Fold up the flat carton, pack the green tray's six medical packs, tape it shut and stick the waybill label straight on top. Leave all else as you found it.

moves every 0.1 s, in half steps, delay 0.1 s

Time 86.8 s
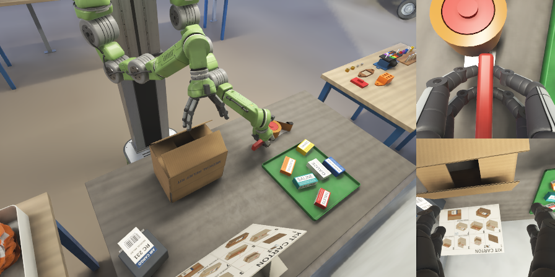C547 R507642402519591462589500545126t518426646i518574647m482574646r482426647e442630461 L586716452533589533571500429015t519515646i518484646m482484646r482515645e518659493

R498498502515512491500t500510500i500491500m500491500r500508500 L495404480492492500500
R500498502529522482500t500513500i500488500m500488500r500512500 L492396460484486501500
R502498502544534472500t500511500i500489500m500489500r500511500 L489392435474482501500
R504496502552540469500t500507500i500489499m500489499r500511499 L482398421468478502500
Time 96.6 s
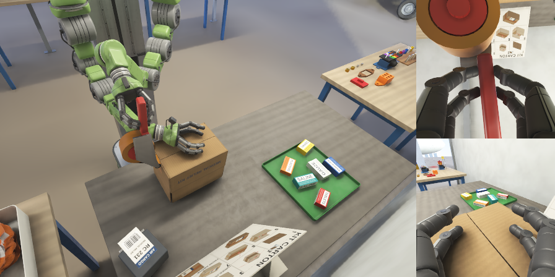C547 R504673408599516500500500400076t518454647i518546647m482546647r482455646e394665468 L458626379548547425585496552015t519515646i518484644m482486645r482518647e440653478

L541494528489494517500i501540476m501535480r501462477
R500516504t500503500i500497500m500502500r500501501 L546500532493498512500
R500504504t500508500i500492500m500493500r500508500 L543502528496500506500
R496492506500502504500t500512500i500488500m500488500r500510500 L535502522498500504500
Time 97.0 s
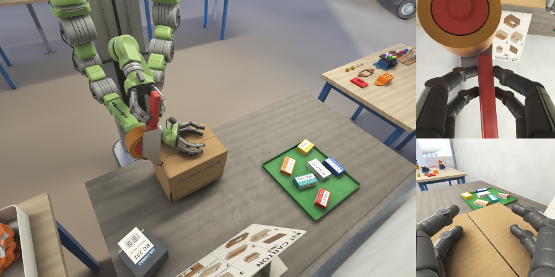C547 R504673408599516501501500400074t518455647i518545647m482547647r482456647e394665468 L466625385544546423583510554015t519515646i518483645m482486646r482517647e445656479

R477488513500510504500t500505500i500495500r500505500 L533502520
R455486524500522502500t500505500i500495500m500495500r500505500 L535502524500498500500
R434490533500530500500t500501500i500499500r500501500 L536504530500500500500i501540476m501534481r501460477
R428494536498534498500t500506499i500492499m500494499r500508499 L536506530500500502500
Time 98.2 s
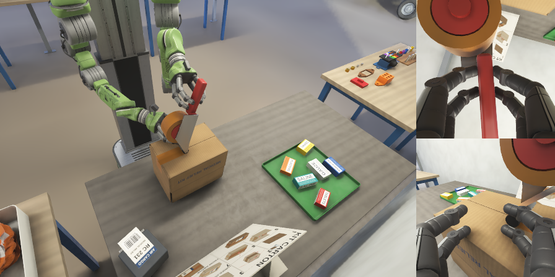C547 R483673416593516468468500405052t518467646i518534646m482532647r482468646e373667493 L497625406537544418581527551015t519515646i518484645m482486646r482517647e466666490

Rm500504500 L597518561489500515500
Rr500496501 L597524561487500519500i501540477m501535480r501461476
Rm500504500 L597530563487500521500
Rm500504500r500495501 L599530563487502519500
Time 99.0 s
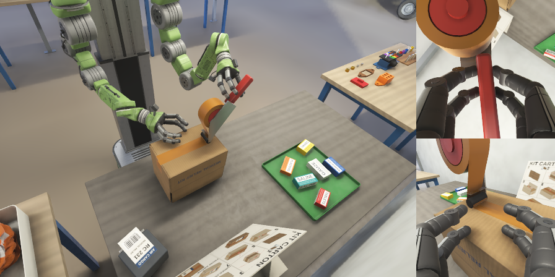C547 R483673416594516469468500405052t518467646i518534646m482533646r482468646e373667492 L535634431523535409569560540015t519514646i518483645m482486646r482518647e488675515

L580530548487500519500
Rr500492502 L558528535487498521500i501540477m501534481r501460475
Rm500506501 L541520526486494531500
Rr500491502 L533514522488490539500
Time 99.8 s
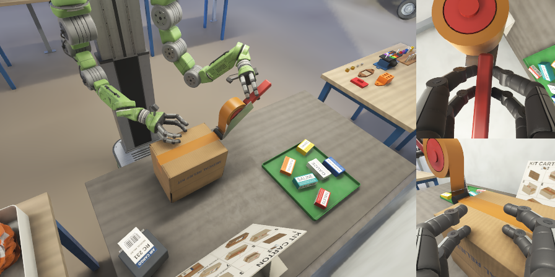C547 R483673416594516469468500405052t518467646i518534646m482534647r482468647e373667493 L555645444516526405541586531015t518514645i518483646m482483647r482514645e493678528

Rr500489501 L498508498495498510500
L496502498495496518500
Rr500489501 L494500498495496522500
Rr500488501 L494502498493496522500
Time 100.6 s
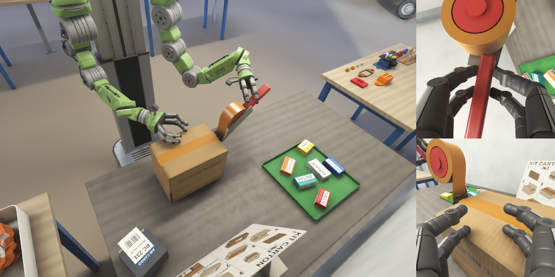C547 R484673416593516468468500405052t518467646i518534646m482534647r482468647e373667493 L555651444516525404528592529015t517515645i518484647m482481648r482512644e490680530

L496528498
L492524496498500504500
L479496487507500490500
Rr500487500 L463468476513500477500
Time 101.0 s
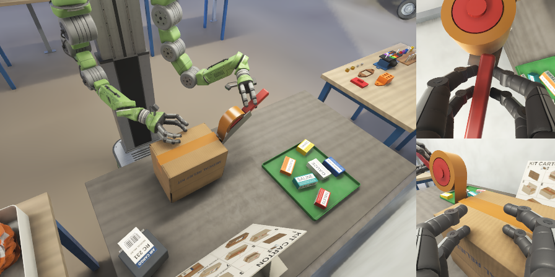C547 R484673416593516468468500405052t518467646i518534646m482534647r482467647e373667493 L555656443516526405529591530015t517515645i518484647m482481648r482512644e487682531

L455454472515500473500
L459460474513500481500i500541472m500542475r500471485
Rr500487501 L473474483507500490500
hold
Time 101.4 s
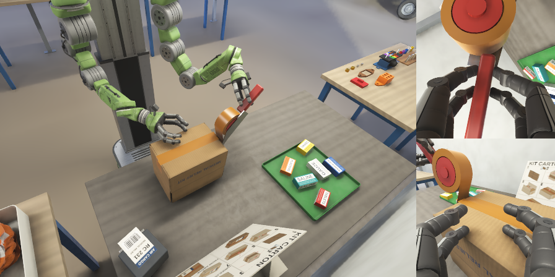C547 R484673416593516468468500405052t518467646i518534646m482534647r482465646e373667493 L548649439522534408545580540015t517515645i518484647m482481648r482512644e487680527

Rm500504500r500488501
hold
Rr500489501 L496496500498500502500
R500508504 L498486502503504490500
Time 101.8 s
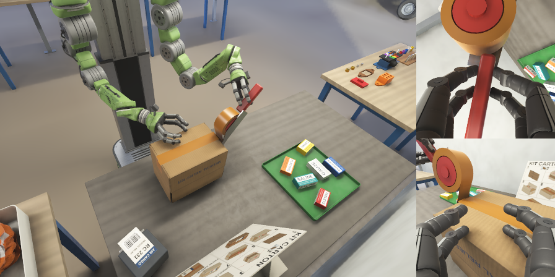C547 R484673416593516468468500405052t518467646i518534646m482535646r482465646e373667493 L548649438522534409546579541015t517515645i518484647m482481648r482512644e487680526

R498498502 L500474502507506476500
R499482490503498510500m500503501 L500452502512506471500t501471484i500541471m500544472
R497468476505498516500r500496501 L496436500511506475500m500542473r500469483
R494452458507496524500m500499500r500503500e536478456 L486410495509504480500
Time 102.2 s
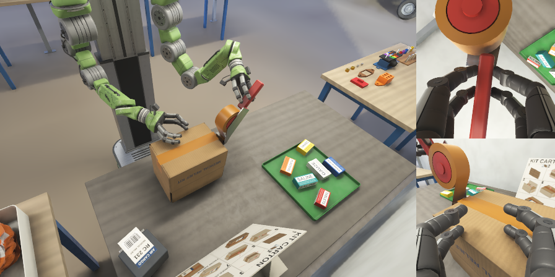C547 R484671414593521469469500405052t518467646i518534646m482537647r482456647e374665492 L548643438525537410560567544015t518515645i518484647m482483647r482514645e489678524

R491450445510496533500m500497499r500509499 L480394493509500486500
R489452441510496535500r500510499e554478425 L484388503508496494500
R491460449508498530500 L495408518510492507500
R493476472505500518500m500499500 L523464549509484526500
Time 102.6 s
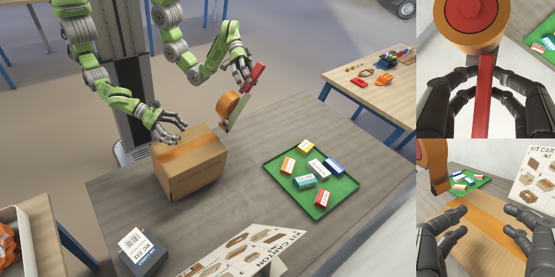C547 R482663404587542474472500404052t518466646i518534646m482535646r482464647e382660481 L546623438528541413565558549015t518515645i518484647m482483647r482514646e498667515

R494488492502500508500 L546522575508474546500
L560566585509468557500
L560582581507466558500
L558594571507464560500
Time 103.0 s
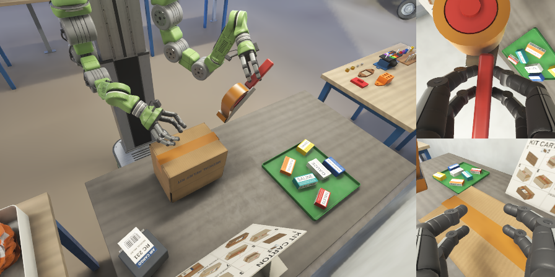C547 R482661401585547475472499404052t518466646i518534646m482534646r482465647e386657476 L555629452528556422535570562015t518515645i518484646m482483647r482514646e503660519

L555598565507460560500
R498500500 L555600561509458561500
L553600559509456561500e511506521
L551602557507454560500e517506517
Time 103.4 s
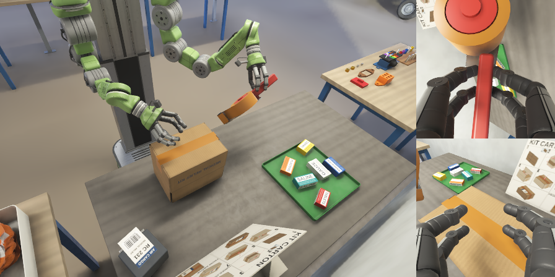C547 R482661401584547475472500404052t518466646i518534646m482534646r482465647e386657476 L567650465522571433485570570015t518515645i518484646m482483647r482514646e503661527

L549606555509452561500t501472484i499541471m499541474r499468483
L549606551509450559500
L545610548509448559500
L542612542509446559500
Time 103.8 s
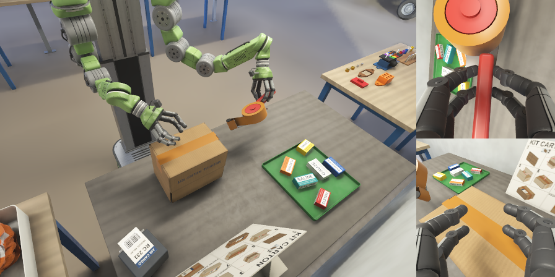C547 R482661401585547475472499404052t518466646i518534646m482534646r482465647e386657476 L578673476510582444437549560015t519515645i518484646m482484647r482515646e507661530

L538618536511446559500
L531620526511446557500
L521616519511450551500
L509600511506466534500
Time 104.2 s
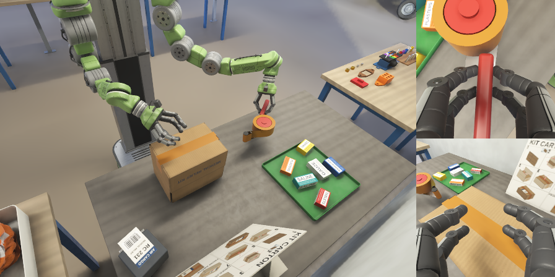C547 R482661401584547475472499404052t518466646i518534646m482534646r482465647e386657476 L585699483494588453406510532015t519515645i518484646m482484646r482515646e514659531

L504582504501484514500t500472485m499539475r499467483
L498560500
L498540500
L498526500498500498500
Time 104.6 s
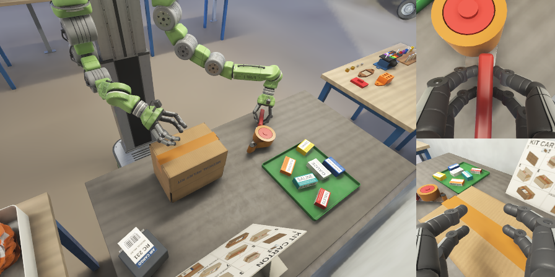C547 R482661401584547475472499404052t518466646i518534646m482534646r482465647e386657476 L586716484489588454402498521015t519515646i518484646m482484646r482516646e518659531

L498522500498500496500t500478490i499533480m499531484r499474489
Lt500492497i500513495m500511496r500490497
L496504500t500501500i500499500m500499500r500499500
L498498500500500500500i500498500r500500499
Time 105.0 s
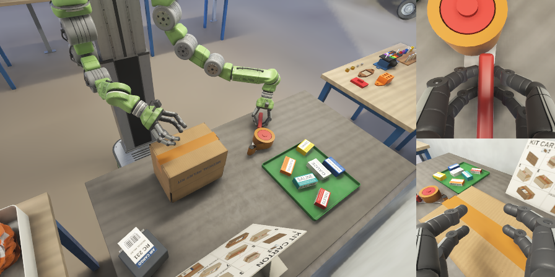C547 R482661401585547475472499404052t518466646i518534646m482534646r482465647e386657476 L586720484490588454402500521016t518517646i518484646m482484646r482517647e517661531

Lt500501499i500498500m500499499r500501499
Lt500501499i500498500m500499499r500501499
Lt500505500i500494500m500494500r500506500
Lt500511500i500490500m500489500r500511500
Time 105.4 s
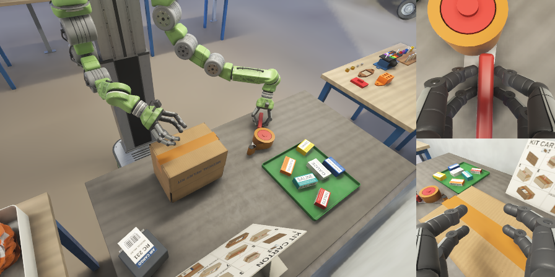C547 R482661401585547475472499404052t518466646i518534646m482534646r482465647e386657476 L586720484490588454402500521022t518519646i518481646m482481646r482519646e518660531

Lt500509500i500492500m500491500r500509500
Lt500505500m500495500r500505500
hold
Lt500500501
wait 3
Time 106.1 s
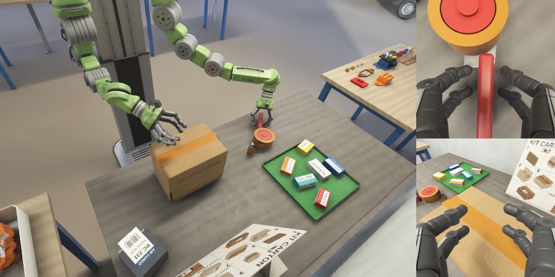C547 R482661401585547475472499404052t518466646i518534646m482534646r482465647e386657476 L586720484490588454402500521040t518528647i518472647m482472646r482528646e518660531

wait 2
R496500500 L496496500
R494500498 L494496500
R494500498
hold
L496498500
hold
L498494502
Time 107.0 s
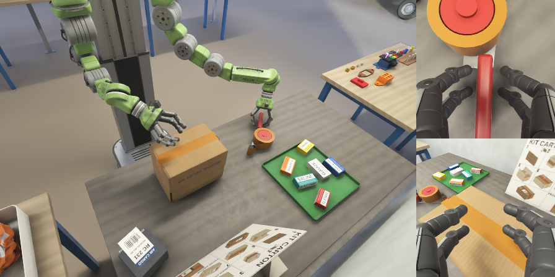C547 R481661401585547475472500404052t518466646i518534646m482534646r482465647e386658476 L586720484490588454402500521040t518528647i518472647m482472646r482528646e517661531

R496498500 L499478510
L501458522
Re502506496 L504438532e501492514
R490500497t500496500i500503500m500503500r500497499 L504424534498502498500t500503500i500497500m500497500r500503500e505488516
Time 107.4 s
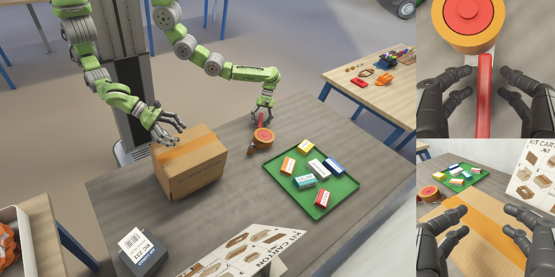C547 R481661401585547475472500404052t518466646i518534646m482534646r482465647e386657476 L586716486490588454402500521040t518528647i518472647m482472646r482528646e517660532

R465502480498500500500t500491500i500509500m500508500r500492499 L497422520486514491500t500508500i500491500m500491500r500509500e501492516
R434502458496500500500t500486500i500514500m500514500r500487500 L488426499475524485500t500513500i500486500m500486500r500514500e493500518
R409498443492498502500t500486500i500514500m500514500r500486500e487524477 L471446472467532478500t500516500i500483500m500483500r500517500e495502510
R395490436488496501500 L458464452463536472500t500515500i500484500m500484500r500516500
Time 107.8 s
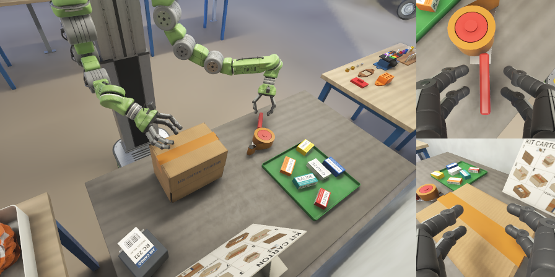C547 R475662397584547474472498404068t518458646i518541646m482541646r482459646e384658475 L586701490491585447405508529054t518536647i518465647m482465646r482535646e516660535

R389482434482496503500t500496500i500505500r500495500 L447480439462536470500
R389480434478496505500 L441486437462532468500
R391476436474494505500 L441490437464530468500
R391476436472494505500 L441494437464526468500
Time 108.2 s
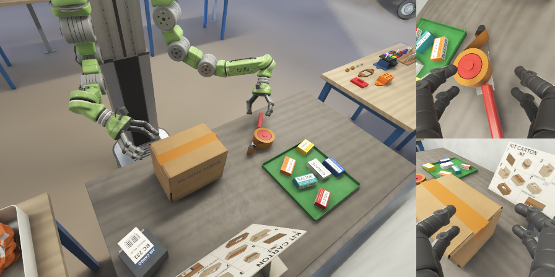C547 R454659383584545471475486404086t518449646i518551646m482550646r482449646e380660470 L577695478492571430418536545084t518550647i518450647m482450646r482550646e507666536

R391478436468494506500 L439496437464524468500
R393486436464492506500 L437498437466520468500
R399500439460490508500 L437498437468518466500
R415520445456490508500 L439500435468516466500
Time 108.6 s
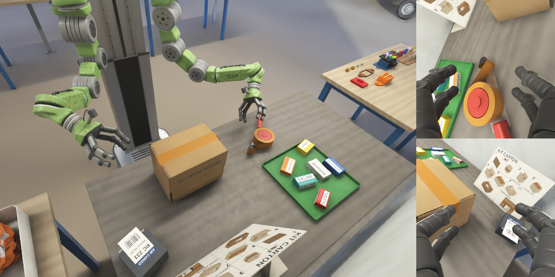C547 R432655370585541466481464409086t518449646i518551646m482550646r482449647e375659462 L565694464493553416438564545085t518550647i518449647m482449646r482550646e495675536

R465552474452490507500 L437502435470512466500
R522580505447490509500 L437504433470510466500
R564592531445488509500e510538537 L439506437472506466500e444536501
R580586542443488509500 L443508439476504469500
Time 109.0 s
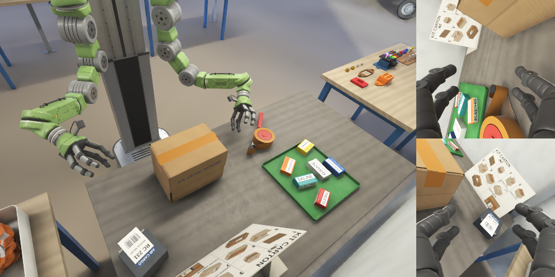C547 R424664364585534460490435424086t518449646i518551646m482551646r482449647e373666462 L552694450496536407460585534085t518550647i518449647m482449646r482550646e483682535

R586584547439488509500e517564563 L441504441478502471500e472514501
R586582547435486511500 L437498441480500471500
R582588542433484510500 L431496440481498473500
R570586536435484511500 L433492446483498475500
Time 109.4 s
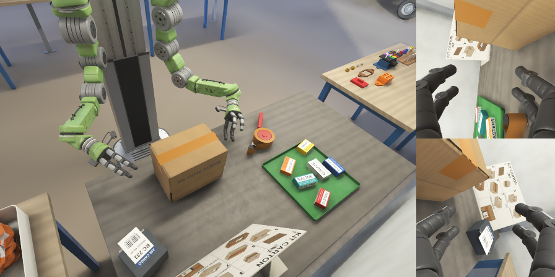C547 R441681372587522457502410457086t518449646i518551646m482551646r482449647e376677475 L540695437500521402480596520085t518550647i518449647m482449646r482550646e473686536

R543558522458490508500 L458492468489498485500
R518522509482496503500 L485496489496498494500
hold
L500498502
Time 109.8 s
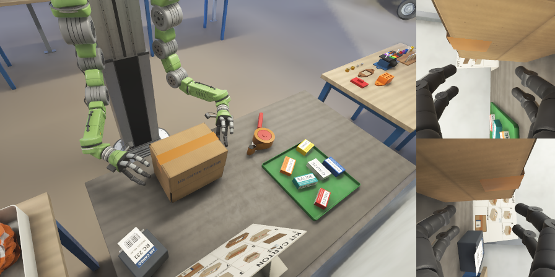C547 R451693376589514457509401487086t518449646i518551646m482551646r482449647e377682478 L531693429504513401491599513085t518550647i518449647m482449646r482550646e467688538

hold
hold
hold
R500496500
hold
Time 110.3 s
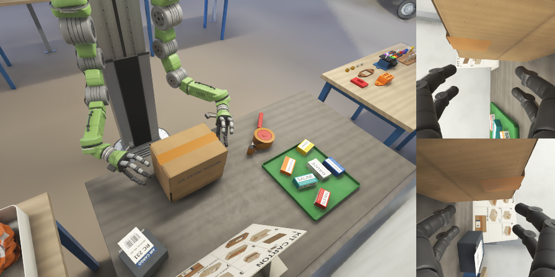C547 R451693376590514458509401487086t518449646i518551646m482551646r482449647e377682478 L532693429504514401491599513085t518550647i518449647m482449646r482550646e467688538

R500498502
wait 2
R517498515 L481498489
R535498526 L465498478500502500500
R538498530 L461498476
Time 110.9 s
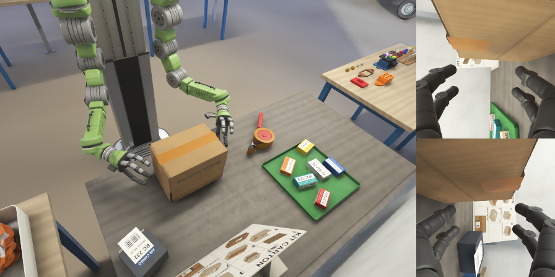C547 R452693377589514458509401487086t518449646i518551646m482551646r482449647e377682479 L531693429504514401491599513085t518550647i518449647m482449646r482550646e467688538

R529496522 L471496482
R518482507502500502500 L487484487502500502500
R512468493508500506500 L501468484508500504500
R524454471523500513500 L518452465523502515500
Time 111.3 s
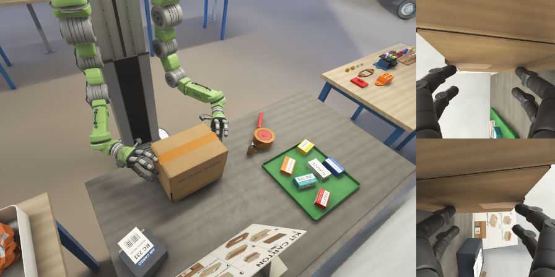C547 R459692381589515457510401486087t518448646i518551646m482551646r482449647e378682481 L525693425503514401491599514086t518552647i518449647m482449646r482550646e465688538

R537446452539500524500 L531444448539502526500
R535446452550502531500t502502501 L531446448548500535500
R524456467556504535500t502503501 L522456461552500537500
R509470486558504535500 L511468479554500537500t502497500
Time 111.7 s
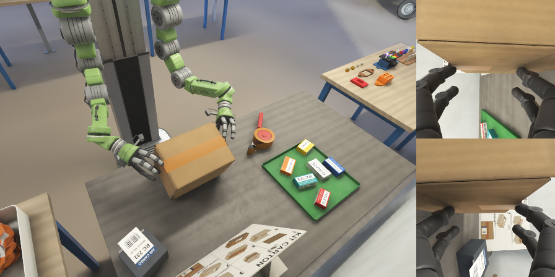C547 R464683373585537463524409465088t517447646i518551646m482551646r482449647e383673467 L530684416498537407477590536087t517553647i518449647m482449646r482550646e477680526

R500480500556504535500t502503500 L500480492556500537500
R493494512556504535500t502503500 L492494504556500535500
R491504518556504533500t502503500 L489504509556502535500t502497500i500501500
R489518521556504533500 L487516511554502535500t502497500
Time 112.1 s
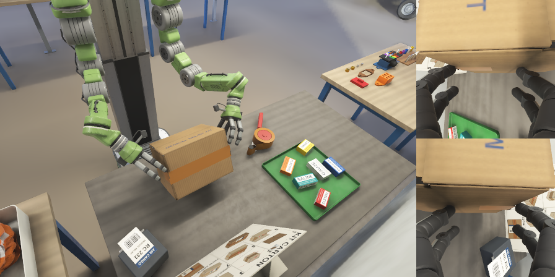C547 R464681372571568482543438434087t518448647i518551646m482551646r482449647e390658452 L531681414485567428459562567088t518552646i518448647m482449646r482551646e490666512

R487530523556504535500t502503500 L485528513554502537500t502497500i500502500
R487544525558504535500 L483544517556500535500t502497500
R487554527556504533500e536450432 L481554519556500535500
R487564527552504531500 L481562519550500531500i500503500
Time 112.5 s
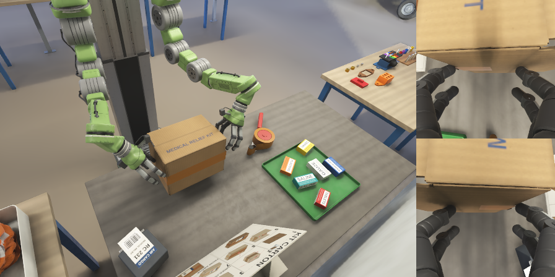C547 R461687377553584511551478417086t518450647i518551646m482551646r482449647e396644440 L529688418465584458450522584087t519551646i518448646m482449646r482551646e499650500

R489566523545502526500 L481564517543498526500
R491552518529502518500 L485554513529498518500
R495538512514504509500 L490536507514498509500
R499520510504504502500 L492518506504498502500t501499501i500500501
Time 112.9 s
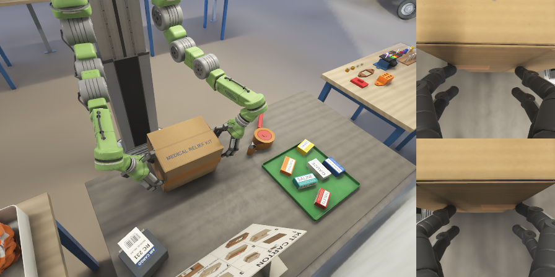C547 R458700381537585537552514416086t519450646i518552646m482551646r482449647e402637428 L526701422449585484450486585084t519550646i518450646m482449646r482550646e506639490

Ri500499500 Li500499500
hold
Rt501501500
R502500504t501500501i500498501 Lt501501500i500499500
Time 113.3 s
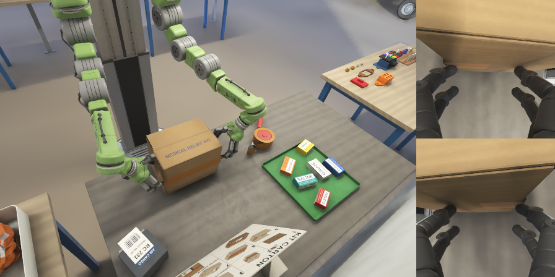C547 R457702381537585538552515416086t519450646i518552646m482551646r482449647e403637428 L526703423449585485450484585083t519549647i518450647m482449646r482550646e507639489

Li500498500
R498498504 L498498502t500501500
R482496495e494502492 L513494511
R465492484498502498500t501501500 L531490522498498498500
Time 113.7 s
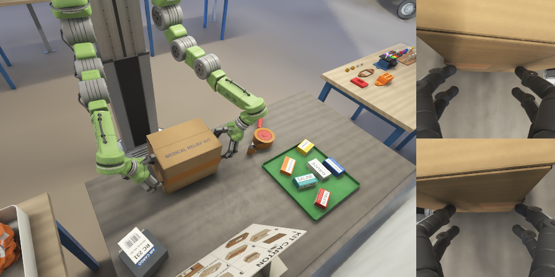C547 R457702381537585538551515416086t519449647i518551647m482551646r482449647e403637428 L526703422449585485450484585085t519550647i518449647m482449646r482550646e507639489

R459492482485502489500t500500499i500500499e465548520 L537490528486498491500i500501500
R462494490467500480500t499499499e453582556 L531492526473498483500
R468498500451500471500 L521494525459500476500
R472496505442500465500i500501500 L519492523451500471500
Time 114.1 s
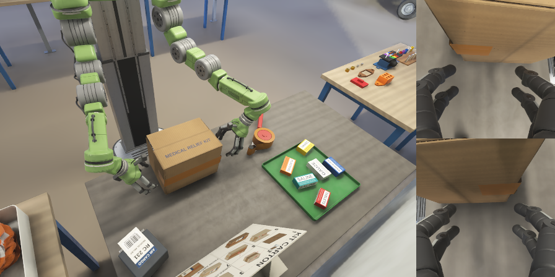C547 R451702377543586528551503414084t519450647i518550647m482551646r482449647e396646433 L533702426454586477449495586085t519551647i518449647m482449646r482550646e507644496

R474500509440500463500 L519496523448500469500
R474502507440500463500 L521496519446500469500
R474504503440500463500 L521500519446500467500
R474506503438500463500 L519502519444500467500
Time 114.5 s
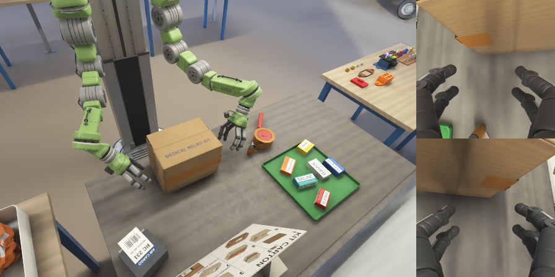C547 R446701378563577494546456423086t519449646i518551646m482551646r482449647e385665454 L537700429471580447452536580085t519551647i518449647m482449646r482550646e497662512

R478506507438500463500 L507506518442500465500
R483508513438500463500 L491512514440500465500
R499512516442500463500 L474516507438500465500
R513516515444500465500 L464518500436500463500
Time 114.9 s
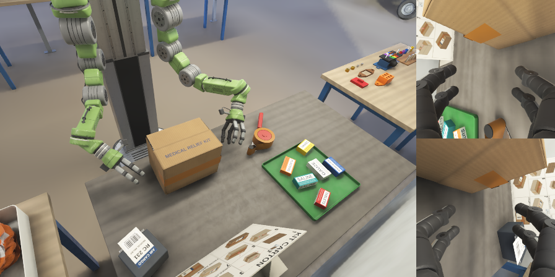C547 R443701378580550467530418451086t519449646i518551647m482551646r482449647e377679474 L540701432488558419466574558085t519551647i518449647m482449646r482550646e484677526

R525520517450500469500 L454522498436500463500
R527520517459500476500 L454524498442498465500
R517514513477502485500 L470518500461498478500
R506504506490502493500 L488508501
